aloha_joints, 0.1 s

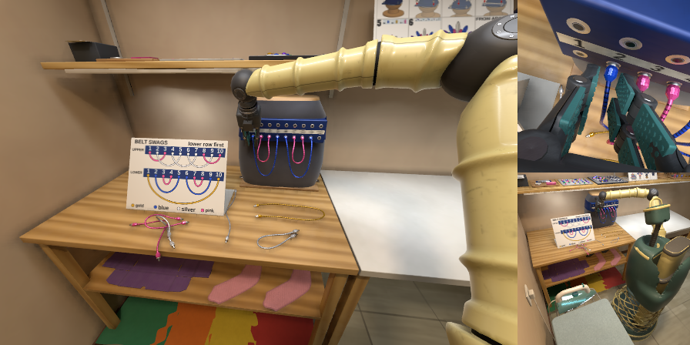R joints 139 26 55 94 -77 -71 72, 839 -98 1070, 50 -13 -86, -25 -97 0, 22. Torso joints 413. Head -9 28. Camera 140 -15 1290, 87 -14 -47, -16 -99 0
[2.430, 0.450, 0.967, 1.633, -1.344, -1.231, 1.263, 0.19, 0.413, -0.157, 0.489]

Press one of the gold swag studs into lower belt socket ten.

[2.443, 0.453, 0.969, 1.641, -1.336, -1.238, 1.264, 0.19, 0.413, -0.156, 0.490]
